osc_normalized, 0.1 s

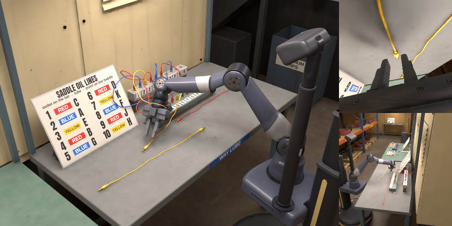R 476 437 909, -32 56 -77, -87 -49 1, 24. Base. Camera -729 1205 1937, 68 -49 -54, -59 -81 0

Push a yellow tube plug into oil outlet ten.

[-0.017, 0.035, -0.025, -0.001, 0.001, -0.035, 0.56, 0.000, 0.000, 0.000]
